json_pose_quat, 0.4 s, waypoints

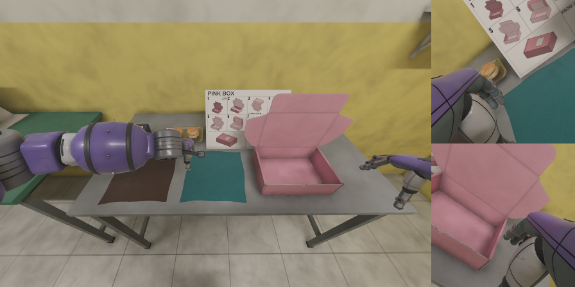R 347 -467 209, 0 0 -100, 100 0 0, 96, tips 15 -12 123, 21 106 124, 4 106 125, -13 107 122. L 500 101 125, 0 0 -100, -100 2 0, 63, tips 15 -10 125, 21 -87 126, 4 -89 125, -12 -90 122. Base. Head 0 45. Camera 138 0 581, 71 0 -71, 0 -100 0
{"right": {"position": [0.347, -0.467, 0.209], "rotation": [0.000, 0.707, 0.707, 0.001], "gripper": 0.096, "thumb": [0.015, -0.012, 0.123], "index": [0.021, 0.106, 0.124], "middle": [0.004, 0.106, 0.125], "ring": [-0.013, 0.107, 0.122]}, "left": {"position": [0.500, 0.101, 0.125], "rotation": [0.001, -0.699, 0.715, -0.003], "gripper": 0.063, "thumb": [0.015, -0.010, 0.125], "index": [0.021, -0.087, 0.126], "middle": [0.004, -0.089, 0.125], "ring": [-0.012, -0.090, 0.122]}, "base": [0.000, 0.000, 0.000], "head": [-0.002, 0.785]}

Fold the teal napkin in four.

{"left": {"position": [0.501, 0.111, 0.125], "rotation": [0.001, -0.699, 0.715, -0.002], "gripper": 0.069, "thumb": [0.015, -0.005, 0.125], "index": [0.021, -0.089, 0.126]}}
